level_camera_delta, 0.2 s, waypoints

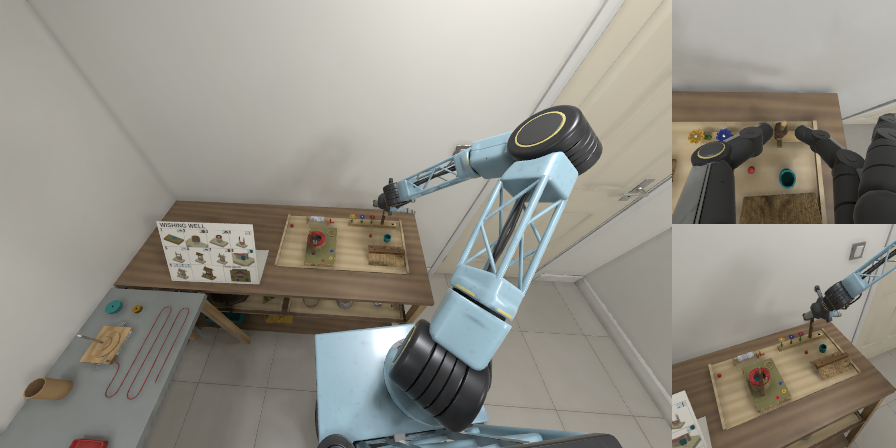R 262 811 805, 12 80 59, 99 -6 -13, 29, tips 0 -27 175, 30 121 160, 0 25 178, -30 124 157. Camera 996, 0 77 64, 100 0 0

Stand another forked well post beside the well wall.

R502504506500500500489t500506500i500503497m500494500r500500500
